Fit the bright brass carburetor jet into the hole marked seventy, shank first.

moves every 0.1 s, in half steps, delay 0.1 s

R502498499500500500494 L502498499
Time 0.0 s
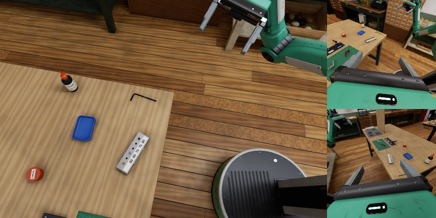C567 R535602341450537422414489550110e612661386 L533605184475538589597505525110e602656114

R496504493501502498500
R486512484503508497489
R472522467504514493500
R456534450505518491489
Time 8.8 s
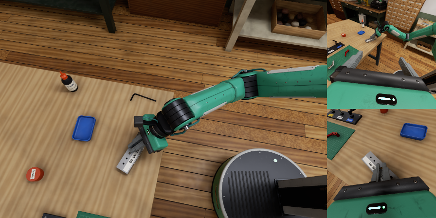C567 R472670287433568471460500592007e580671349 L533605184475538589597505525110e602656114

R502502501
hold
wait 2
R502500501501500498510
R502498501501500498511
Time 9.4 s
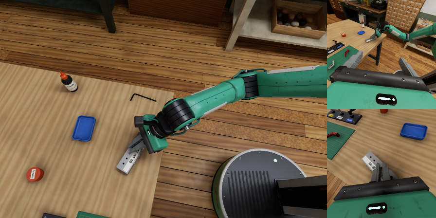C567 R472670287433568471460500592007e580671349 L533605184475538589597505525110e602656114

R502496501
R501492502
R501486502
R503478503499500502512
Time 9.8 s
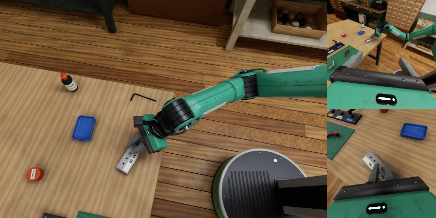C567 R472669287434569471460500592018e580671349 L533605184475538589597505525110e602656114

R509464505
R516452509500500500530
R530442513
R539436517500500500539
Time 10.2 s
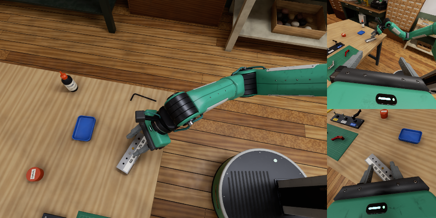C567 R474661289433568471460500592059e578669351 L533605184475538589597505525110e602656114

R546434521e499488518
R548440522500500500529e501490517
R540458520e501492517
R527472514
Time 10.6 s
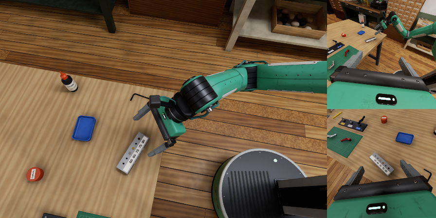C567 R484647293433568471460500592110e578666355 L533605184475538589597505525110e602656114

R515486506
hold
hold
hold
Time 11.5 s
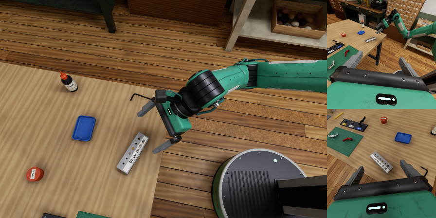C567 R486645294433568471460500592110e579665357 L533605184475538589597505525110e602656114

done
